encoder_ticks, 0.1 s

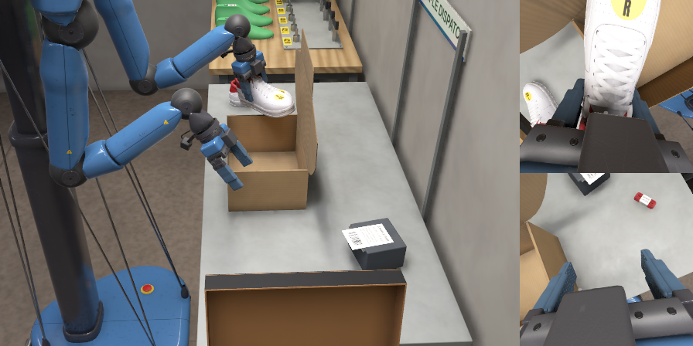R joints -12 -16 137 -16 -89 23, 431 -202 243, 57 -15 -81, -26 -97 0, 94. L joints 4 6 119 -1 -111 -53, 491 248 230, 25 3 -97, -73 -65 -21, 59. Torso joints 786. Base. Camera 408 -1440 1137, 5 81 -59, 100 -5 1
1911,1871,3607,1871,1040,2310,94,2095,2115,3406,2039,790,1439,59,786,0,0,2048

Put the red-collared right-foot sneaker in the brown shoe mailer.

1911,1870,3607,1871,1041,2310,94,2030,2162,3337,2044,793,1339,46,786,0,0,2048
